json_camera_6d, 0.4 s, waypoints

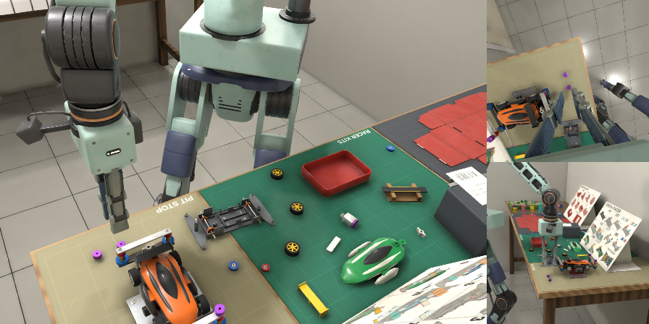R -196 78 651, -7 77 63, -54 -56 63, 22. Base. Camera 576, 6 -77 -64
{"arm": {"position": [-0.196, 0.078, 0.651], "rotation": [-0.841, 0.294, -0.454, -0.536, -0.564, 0.628], "gripper": 0.022}, "base": [0.000, 0.000, 0.000]}

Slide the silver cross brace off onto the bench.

{"arm": {"position": [-0.170, 0.090, 0.610], "rotation": [-0.819, 0.167, -0.550, -0.536, -0.566, 0.626], "gripper": 0.016}, "base": [0.000, 0.000, 0.000]}
